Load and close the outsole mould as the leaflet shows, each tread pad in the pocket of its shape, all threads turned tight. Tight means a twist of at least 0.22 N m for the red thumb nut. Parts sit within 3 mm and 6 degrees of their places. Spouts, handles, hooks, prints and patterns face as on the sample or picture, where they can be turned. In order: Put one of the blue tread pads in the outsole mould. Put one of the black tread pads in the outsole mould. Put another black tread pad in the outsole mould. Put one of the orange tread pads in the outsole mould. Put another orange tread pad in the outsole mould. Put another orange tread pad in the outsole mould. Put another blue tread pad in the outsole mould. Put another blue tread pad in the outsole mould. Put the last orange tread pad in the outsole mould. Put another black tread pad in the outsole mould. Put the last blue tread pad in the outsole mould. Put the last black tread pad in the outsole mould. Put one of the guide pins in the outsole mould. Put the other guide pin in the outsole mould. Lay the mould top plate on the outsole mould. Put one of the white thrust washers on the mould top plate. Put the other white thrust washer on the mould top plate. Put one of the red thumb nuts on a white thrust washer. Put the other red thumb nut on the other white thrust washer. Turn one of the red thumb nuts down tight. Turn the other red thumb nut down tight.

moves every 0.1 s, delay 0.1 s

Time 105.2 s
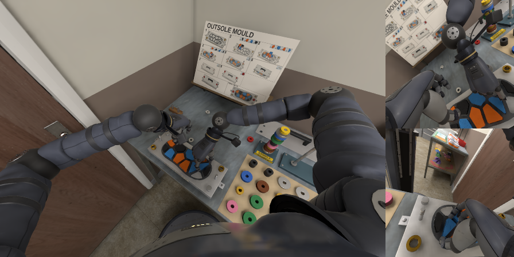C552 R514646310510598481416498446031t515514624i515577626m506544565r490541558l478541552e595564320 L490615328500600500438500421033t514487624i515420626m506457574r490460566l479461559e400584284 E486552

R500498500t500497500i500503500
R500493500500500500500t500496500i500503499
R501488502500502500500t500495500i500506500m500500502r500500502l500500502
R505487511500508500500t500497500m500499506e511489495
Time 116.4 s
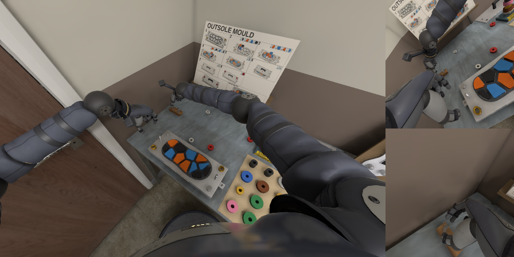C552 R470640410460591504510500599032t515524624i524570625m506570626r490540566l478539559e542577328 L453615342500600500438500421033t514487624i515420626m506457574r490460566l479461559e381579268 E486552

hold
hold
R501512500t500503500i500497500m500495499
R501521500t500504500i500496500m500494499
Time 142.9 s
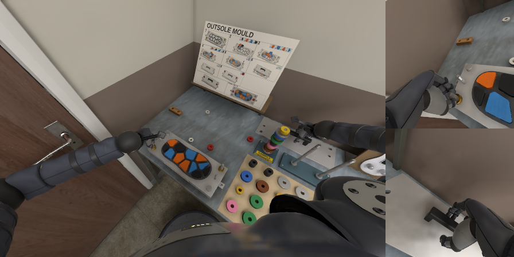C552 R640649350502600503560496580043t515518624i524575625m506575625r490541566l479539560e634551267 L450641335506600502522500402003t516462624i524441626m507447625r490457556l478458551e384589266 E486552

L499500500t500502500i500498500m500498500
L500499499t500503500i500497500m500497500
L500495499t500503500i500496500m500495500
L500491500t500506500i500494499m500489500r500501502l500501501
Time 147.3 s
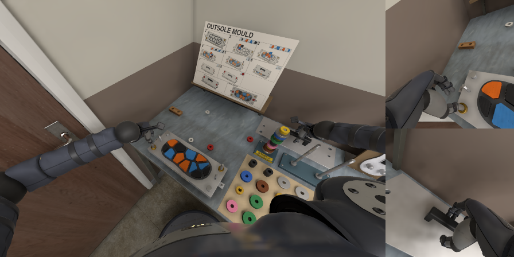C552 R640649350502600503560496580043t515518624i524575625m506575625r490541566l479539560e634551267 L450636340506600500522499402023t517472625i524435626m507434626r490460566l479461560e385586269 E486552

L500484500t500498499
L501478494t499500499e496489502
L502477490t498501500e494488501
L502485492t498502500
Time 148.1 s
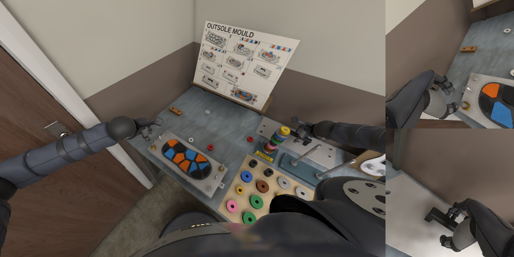C552 R640649350502600503560496580043t515518624i524575625m506575625r490541566l479539560e635551267 L450626337506600501522500403022t515472625i524435626m507434626r490460566l479461560e384582269 E486552

Rt500505500i500496500m500495500
Rt500505500m500495500
R500500500t500505500i500496500m500495500
Rt500504500i500496500m500495500
Rt500504500m500495500
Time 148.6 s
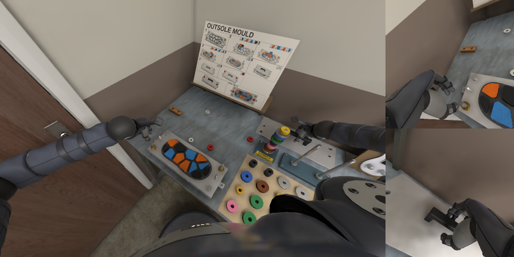C552 R640649350502600503560496580033t515523625i524571625m506570625r490541566l479539560e635551267 L450626337506600501522500402022t515472625i524435626m507434626r490460566l479461560e383582270 E486552

Rt500505500i500496501m500495500
Rt500505500i500496501m500495500
Rt500505500i500496500m500495500
Rt500505500i500493500m500495500
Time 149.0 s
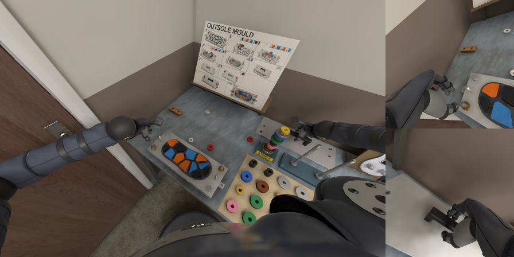C552 R640649350502600503560496580022t515528625i524566626m506563625r490541566l479539560e634551267 L450626337506600501522500402022t515472625i524435626m507434626r490460566l479461560e383582270 E486552

Rt500505500i500493500m500495500
Rt500505500m500495500
Rt500503500i499499500m500499500
Rt501511496i498493497m500495497r500500499l500500499
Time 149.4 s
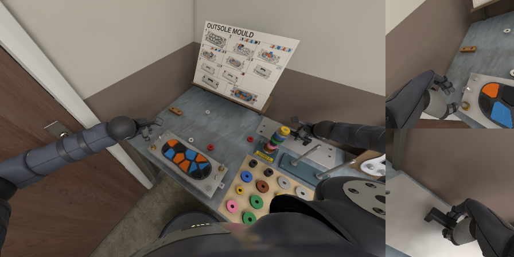C552 R640649350502600503560496580012t515533625i524561626m506558626r490541566l479539560e634551267 L450626337506600501522500402022t515472625i524435626m507434626r490460566l479461560e383582270 E486552

Rt502522491i497487495m499490495r500500497l501500497
Rt503530486i497483493m499486492
Rr500500497
Rt503526488i498484494m499490495r500500497l501500497
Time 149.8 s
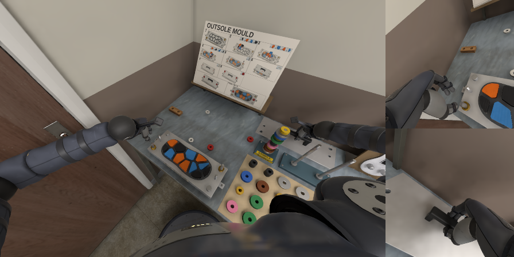C552 R640650350502600503560497580003t515538623i523558625m506554623r490541563l479539557e634551267 L450626337506600501522500402022t515472625i524435626m507434626r490460566l479461560e383582269 E486552

hold
Rr500500497
Rr499500497l500500498
R500494500 L497500499
R500487500m500492496r500501497l500501498 L488500496500500501500
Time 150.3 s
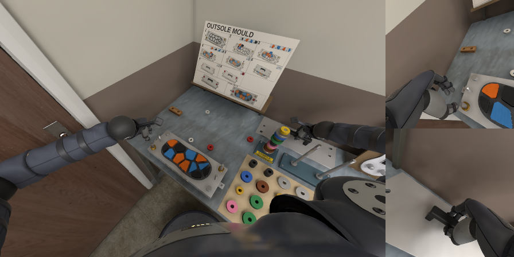C552 R640650350502600503560497580002t516539623i524558625m505553623r491540560l479539554e634551267 L450626337506600501522500402022t515472625i524435626m507434626r490460566l479461560e383582269 E486552

R500479499 L477500493500500502500
R500467496 L466499490500500503500
R500454492i496484493r499501499l500501499 L460499488500500503500
R501447490 L465499489500500502500
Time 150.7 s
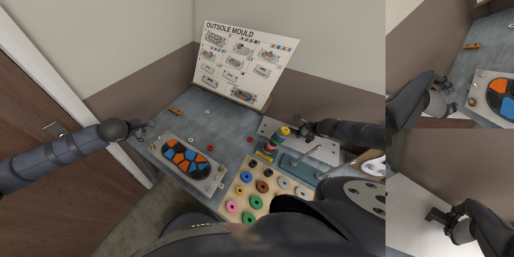C552 R640645349502600502560497580002t515539623i524558625m506553623r491541557l479540552e634549263 L441626335503600501522500403022t515472625i524435626m507434626r490460566l479461560e378580263 E486552

R502448489 L474500492500500502500
R502450491i498485494r500501499l500501499e500488475 L486500496
R501450495
R499449497
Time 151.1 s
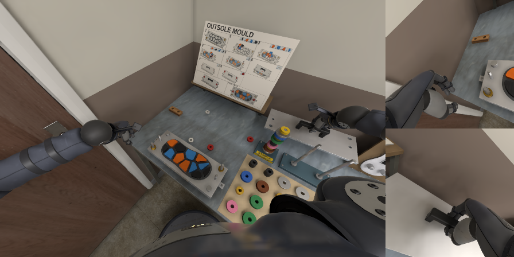C552 R642625346502600503560496580001t514539623i523557625m506553623r490542556l478541551e635542252 L431626332500600500522500403022t515472625i524435626m507434626r490460566l479461560e373577256 E486552

R497448497
R493449493 L498500498500500500500
R490451488
R485458480
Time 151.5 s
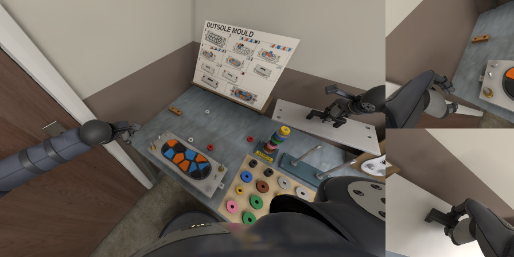C552 R641606344502600503560497580001t514539623i524557625m506553623r490542556l478542551e634537244 L431626332500600500522500402022t515472625i524435626m507434626r490460566l479461560e373577256 E486552

R479464474e495492474
R472473470e494493473
R467480470501499500500e493493475
R464488473500495500500e493494479
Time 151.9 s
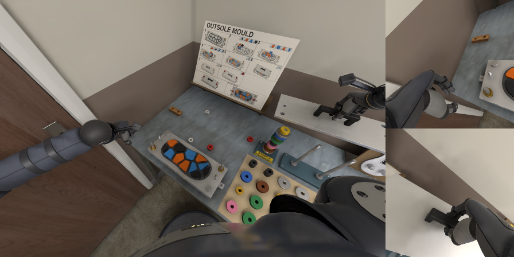C552 R633593334502600503560496580001t514539623i524557625m506553623r490542556l478542551e632534234 L431626332500600500522500402022t515472625i524435626m507434626r490460566l479461560e373577256 E486552

R462491479500490500500
R464493488500485500500t506524489m499493496r500501500
R467494495500481500500
R469494498500479500500
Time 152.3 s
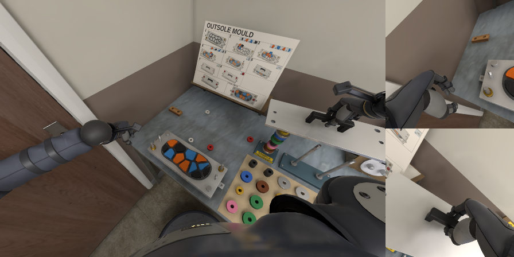C552 R618591326502600503549496587001t515539623i524557625m506553623r490543556l478542551e630532226 L431626332500600500522500402022t515472625i524435626m507434626r490460566l479461560e373577256 E486552

R469494498500479500500
R469494498500479500500
R468495498500479501500
R468495498500479501500
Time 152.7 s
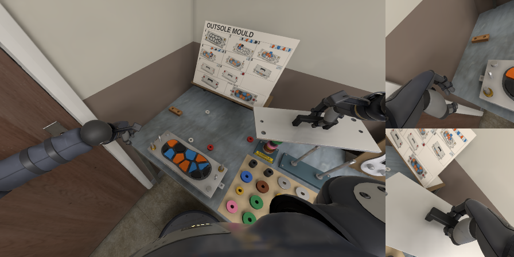C552 R605591325501600503520497598001t515539623i524557625m506552623r490543556l478542551e630532225 L431626332500600500522500402022t515472625i524435626m507434626r490460566l479461560e373577256 E486552

R469495498500480500500e503506506
R470494497500480500500
R469494497500480500500i497484494m500494498
R469494498500480500500
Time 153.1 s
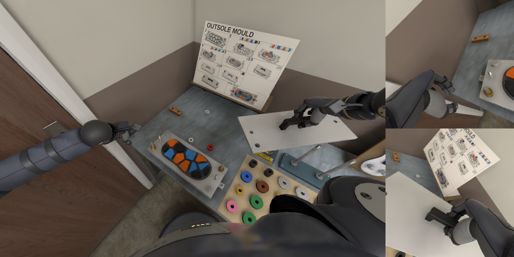C552 R592591324500600502490498599001t515539623i524557625m506552623r490543556l478542551e631533228 L431626332500600500522500402022t515472625i524435626m507434626r490460566l479461560e373577256 E486552

R469495498500479500500
R470495498500479500500
R469495497500480500500
R469495497500480500500m499493496
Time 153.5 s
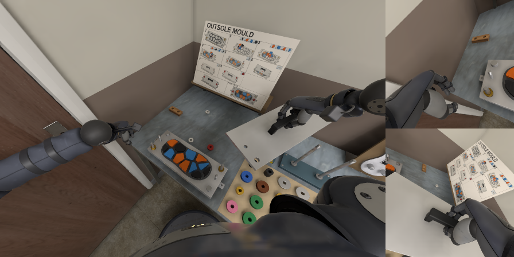C552 R580591324500600502460499592002t515539623i526557625m506553624r490543556l478542551e633535234 L431626332500600500522500402022t515472625i524435626m507434626r490460566l479461560e373577256 E486552

R469495497500480500500
R470495498500480500500
R469495498499480500500
R469494498499480500500
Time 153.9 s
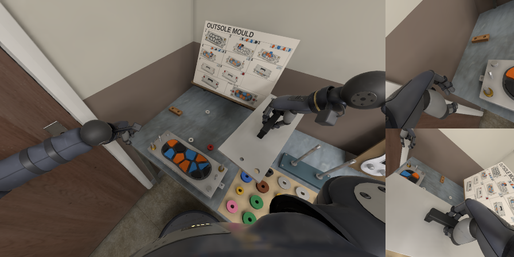C552 R567591324500600501434500576001t515539623i526557625m506553624r490543556l478542551e635539245 L431626332500600500522500402022t515472625i524435626m507434626r490460566l479461560e373577256 E486552

R469494498500479501500
R470494498500479501500
R470495497500480500500i495484493
R470495497500480500500
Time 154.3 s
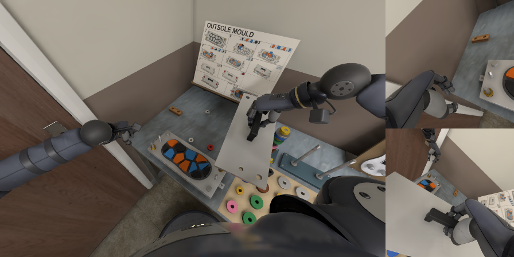C552 R554591323500600500414500552001t515539623i526557625m506553624r490543556l478542551e635545260 L431626332500600500522500402022t515472625i524435626m507434626r490460566l479461560e373577256 E486552

R470495497500480500500
R469495498501480500500
R469495498501480500500
R470494497500480500500e480513542
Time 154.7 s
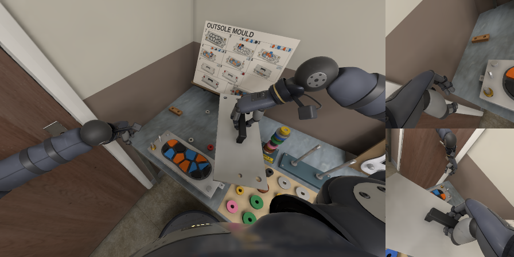C552 R543591323501600500404501528001t515539623i525557625m506553623r490543556l478542551e631553278 L431626332500600500522500402022t515472625i524435626m507434626r490460566l479461560e373577256 E486552

R470494497500480500500
R470495497500480500500
R470497497500479500500
R470498497500479500500
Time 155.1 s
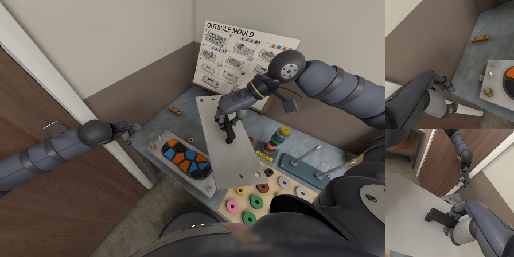C552 R528591322501600500400501494001t515539623i525557625m506553623r490543556l478542551e622559295 L431626332500600500522500402022t515472625i524435626m507434626r490460566l479461560e373577256 E486552

R470500497500480500500
R470503497501480500500i496483492m500494497
R470506498501480500500
R470510497500480499500
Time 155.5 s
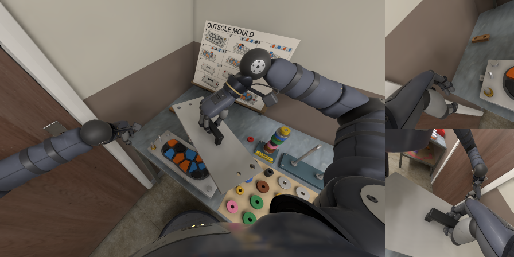C552 R516593322502600501407502464001t515539623i525556625m506553623r490543556l478542551e608565310 L431626332500600500522500402022t515472625i524435626m507434626r490460566l479461560e373577256 E486552

R470514497500480499500
R470519497501480500500
R472524498501481500500e465514515
R475530497500483500500t507525489e468514511
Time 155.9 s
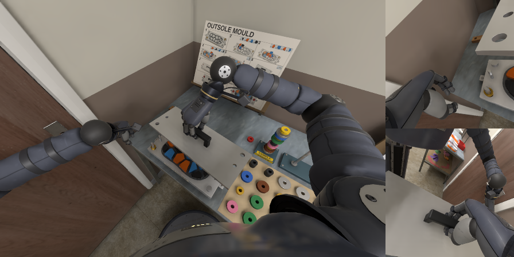C552 R503601321502600502422503438000t514539623i526555624m506553624r490543556l478542551e592571320 L431626332500600500522500402022t515472625i524435626m507434626r490460566l479461560e374577256 E486552

R479533497500485500500e472515507
R485533498500489501500e480517502
R491531499500493501500e488515499
R496524499e494511498
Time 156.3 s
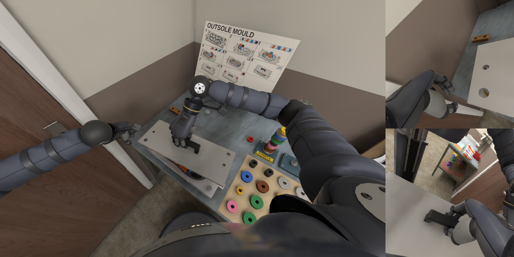C552 R494617321502600503438503422001t515538623i526555624m506553624r490543556l478542551e581578323 L431627332500600500522500402022t515472625i524435626m507434626r490460566l479461560e374577256 E486552

R499516498500499500500e497507498
R500505498t504526488i495489496m499491495e499503499
Re500500500
hold
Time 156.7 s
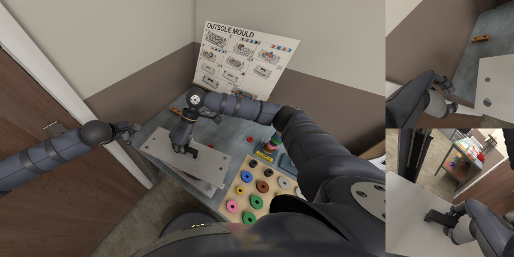C552 R492627321502600503440503420001t515538623i526555624m506553623r490543556l478542551e579583322 L431627332500600500522500402022t515472625i524435626m507434626r490460566l479461560e374577256 E486552

hold
R500495499t505525488i496486494
hold
R500494498
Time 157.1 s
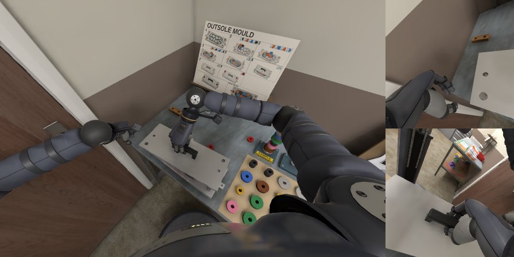C552 R492627321502600503440503420001t514539623i524557625m506552623r490543556l478542551e579583322 L431627332500600500522500402022t515472625i524435626m507434626r490460566l479461560e374577256 E486552

L500499498
hold
hold
Rt503524488
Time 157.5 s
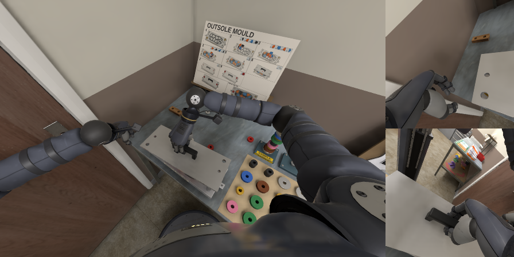C552 R492627321502600503440503420000t515539623i523557624m506552623r490543556l478542551e579583322 L431626332500600500522500402022t515472625i524435626m507434626r490460566l479461560e374577256 E486552

hold
R500495499501500500500
R500496499501501499500
R500497500501502499500
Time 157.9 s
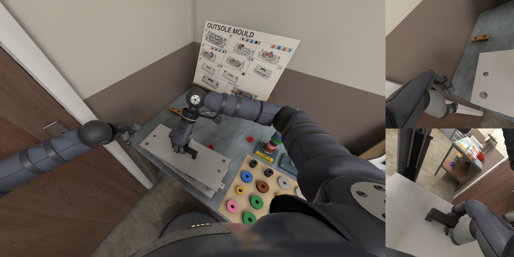C552 R492627321502600503440504420000t514539622i523557624m506552623r490543556l478542551e579583322 L431627332500600500522500402022t515472625i524435626m507434626r490460566l479461560e373577256 E486552

R500497501501502499500
R501497501501502499500
R501497500501502498500
R500497500501502498500
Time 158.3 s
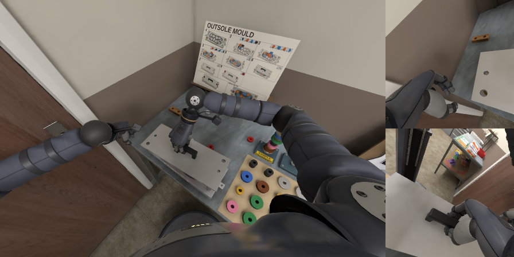C552 R492628322504600505438506422000t514539622i523557624m506552623r490543556l478542551e579583322 L431627332500600500522500402022t515472625i524435626m507434626r490460566l479461560e374577256 E486552

R500496500501502499500
hold
hold
hold
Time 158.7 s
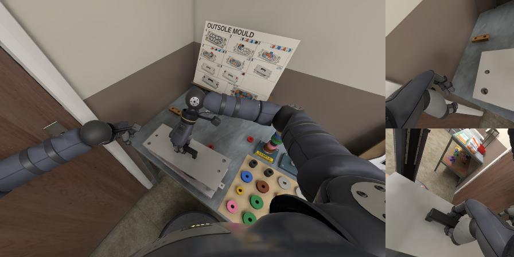C552 R493629322507600506436509423000t514539622i523557624m506552623r490543556l478542551e579582322 L431627332500600500522500402022t515472625i524435626m507434626r490460566l479461560e374577256 E486552

Rt504523489m500493496
hold
R500495498500501500500
hold
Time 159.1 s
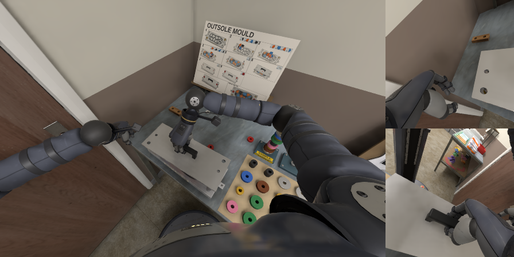C552 R493629322506600506436509423000t514539622i523557624m506552622r490543556l478542551e579582322 L431626332500600500522500402022t515472625i524435626m507434626r490460566l479461560e374577256 E486552

R500495498500502500500
R499494499500502499500
R500494499500502499500
R500495499500502500500
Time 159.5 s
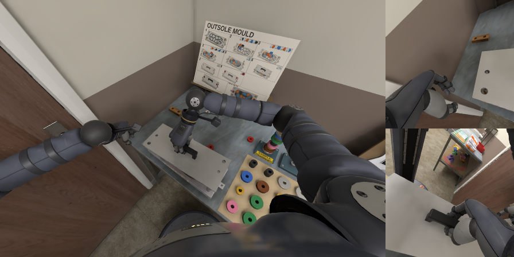C552 R493629322508600506434509425000t514540622i523557624m506552622r490543556l478542551e579582322 L431626332500600500522500402022t515472625i524435626m507434626r490460566l479461560e373577256 E486552

hold
R500494498499501500500
hold
hold
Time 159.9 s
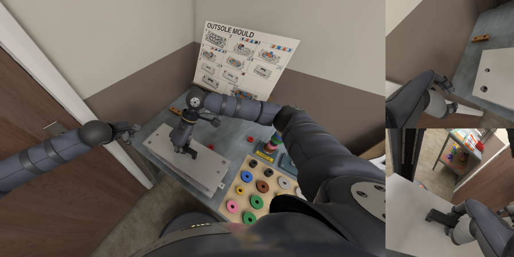C552 R493629322508600505433509427000t514540622i523557624m506552622r490543556l478542551e579582322 L431626332500600500522500402022t515472625i524435626m507434626r490460566l479461560e373577256 E486552

hold
R500496499500501500500
R500496499500502500500
R500496499500502500500
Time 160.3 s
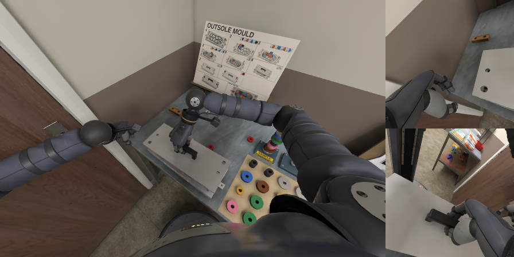C552 R493629322508600505432509427000t513540622i523557624m506552622r490543556l478542551e579582322 L431627332500600500522500402022t515472625i524435626m507434626r490460566l479461560e374577256 E486552

R500496499500502499500
R500496499500502499500
R500496499
R500498499
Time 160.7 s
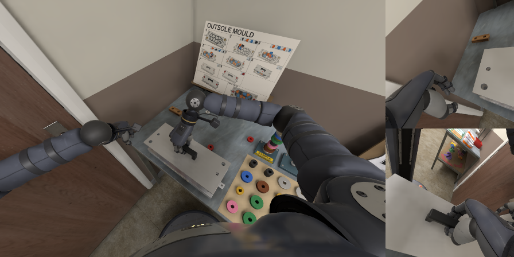C552 R493629322510599504430510429000t513540622i523557624m506552622r490543556l478542551e579583322 L431626332500600500522500402022t515472625i524435626m507434626r490460566l479461560e373577256 E486552

R500502499
R500504499i498486494m499493497e500500500
R500504499e501500500
R500500499e501500500
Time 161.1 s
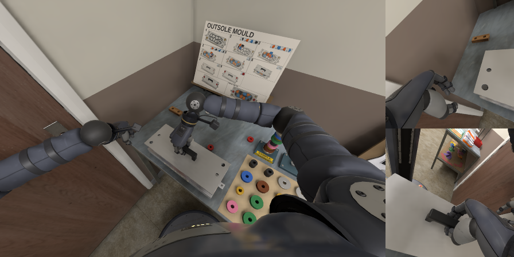C552 R493632322510599504430510429000t513540622i523557624m506552622r490543556l478542551e579583321 L431626332500600500522500402022t515472625i524435626m507434626r490460566l479461560e373577256 E486552

R500497498
hold
hold
R499497499500501500500
R499500499
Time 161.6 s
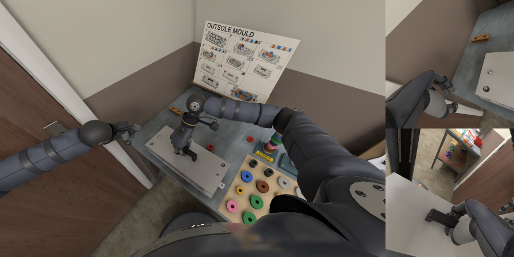C552 R493633322510599504430510429000t513540622i524556624m506553623r490543556l478542551e579584321 L431626332500600500522500402022t515472625i524435626m507434626r490460566l479461560e373577256 E486552

R499501499500501500500
R500501499
R500502499
R500503499
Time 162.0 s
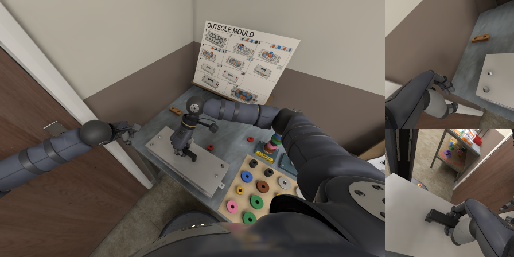C552 R493636322510599504429510430000t513540622i524556624m506553623r490543556l478542551e579585321 L431626332500600500522500402022t515472625i524435626m507434626r490460566l479461560e373577256 E486552

R499503499
R500502499
hold
R500497499
